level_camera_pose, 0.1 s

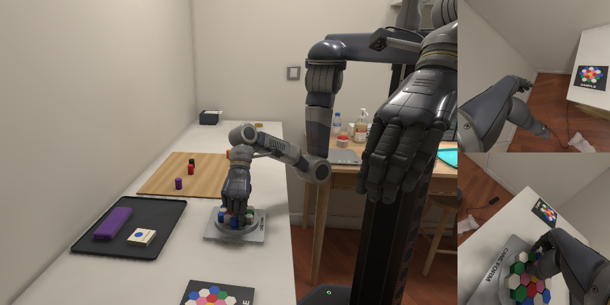R 33 470 749, -2 100 -1, -16 -1 -99, 17, tips 15 24 124, 16 68 126, 6 45 66, -10 42 58, -22 41 52. L 214 169 373, 0 100 0, 79 0 62, 96, tips 15 12 123, 21 -106 124, 4 -106 125, -13 -107 122, -28 -104 102. Base. Camera 522, 0 34 94, 100 1 0
R508618437498600499484499401017t500500500i500500500m500500500r500500500l500500500 L553542343500600500579500562096t500500500i500500500m500500500r500500500l500500500 B500500500

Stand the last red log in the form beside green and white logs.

Ri500501500m500499507r500499503l501498504
